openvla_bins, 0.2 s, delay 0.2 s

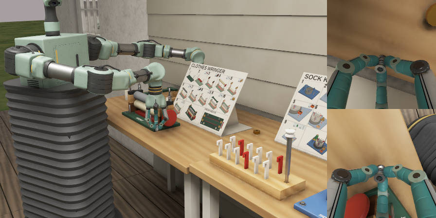R -30 76 1578, 3 96 28, -88 -11 46, 9, tips 0 -15 145, 9 6 143, -9 8 143. L 249 -80 2065, 26 94 22, -94 19 29, 12, tips 0 14 146, 12 -7 146, -12 -7 145. Base. Camera 566, -3 -96 -28

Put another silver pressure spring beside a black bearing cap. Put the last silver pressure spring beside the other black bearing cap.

110 111 94 128 130 129 33 128 128 127 128 128 128 127 127 128 109 92 113 131 141 133 0 128 128 128 129 128 129 128 128 128 128 128 128
